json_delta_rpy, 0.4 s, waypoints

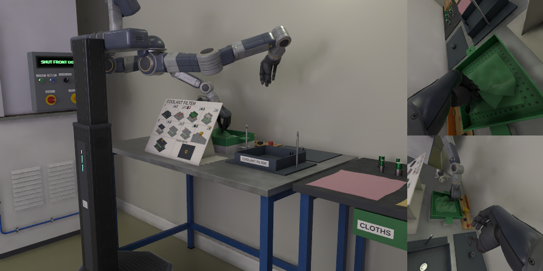R 449 -550 1213, 10 14 -98, 57 80 18, 25, tips 15 27 124, 21 67 125, 4 67 125, -13 67 121, -27 69 110. L 526 -203 956, 15 20 -97, -19 97 17, 0, tips 18 -47 125, 23 -58 128, 5 -49 126, -13 -47 122, -28 -49 110. Base. Camera -905 -1586 1270, 67 72 -17, 73 -69 -1

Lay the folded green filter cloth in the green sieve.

{"right": {"position": {"x": 0.1, "y": -0.1, "z": -0.1}, "thumb": {"thumb_x": -0.1, "thumb_y": 0.1, "thumb_z": 0.0}, "index": {"index_x": 0.0, "index_y": -0.2, "index_z": 0.0}, "middle": {"middle_x": -0.6, "middle_y": 0.7, "middle_z": -0.3}, "ring": {"ring_x": 0.5, "ring_y": -0.1, "ring_z": 0.3}, "little": {"little_x": 0.1, "little_y": 0.0, "little_z": 0.0}}, "left": {"position": {"x": 8.1, "y": 1.2, "z": -12.9}, "rotation": {"roll": 0.0, "pitch": -0.1, "yaw": 0.0}, "thumb": {"thumb_x": 4.7, "thumb_y": -44.9, "thumb_z": -28.7}, "index": {"index_x": -4.5, "index_y": 31.3, "index_z": -15.1}, "middle": {"middle_x": 0.4, "middle_y": 13.8, "middle_z": -7.7}, "little": {"little_x": 0.0, "little_y": -0.8, "little_z": -0.8}}, "base": {"forward": 0.1, "left": 0.0, "turn_left": 0.0}}
